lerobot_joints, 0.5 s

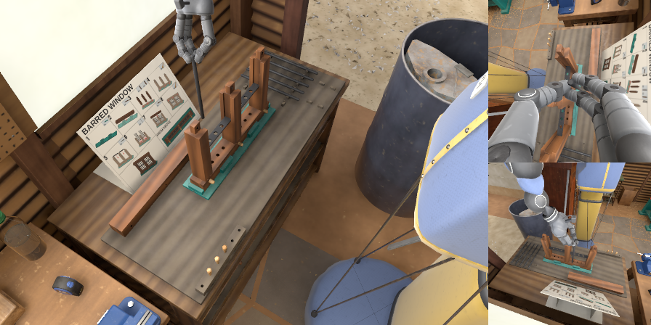R joints 91 40 -93 84 -72 30 146, 832 -153 458, -19 51 -84, 97 -6 -25, 0, tips 0 -10 175, 15 13 178, -15 1 174. Torso joints 930. Base. Camera 345 605 1239, 22 -51 -83, -91 -41 0
{"j1.pos": 90.5, "j2.pos": 40.0, "j3.pos": -93.2, "j4.pos": 84.1, "j5.pos": -72.2, "j6.pos": 30.0, "j7.pos": 145.8, "grip.pos": 0, "thumb_x.pos": 0.0, "thumb_y.pos": -9.6, "thumb_z.pos": 175.2, "index_x.pos": 15.2, "index_y.pos": 13.1, "index_z.pos": 178.4, "middle_x.pos": -15.2, "middle_y.pos": 0.7, "middle_z.pos": 173.5, "t1.pos": 930.4, "forward.pos": 0.0, "left.pos": 0.0, "turn_left.pos": 0.0}

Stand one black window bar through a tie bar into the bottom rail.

{"j1.pos": 94.7, "j2.pos": 34.8, "j3.pos": -97.0, "j4.pos": 88.3, "j5.pos": -70.7, "j6.pos": 33.8, "j7.pos": 145.6, "grip.pos": 0, "thumb_x.pos": 0.0, "thumb_y.pos": 7.7, "thumb_z.pos": 167.0, "index_x.pos": 15.2, "index_y.pos": -12.7, "index_z.pos": 165.4, "middle_x.pos": -15.2, "middle_y.pos": -8.0, "middle_z.pos": 168.7, "t1.pos": 929.8, "forward.pos": 0.0, "left.pos": 0.0, "turn_left.pos": 0.0}
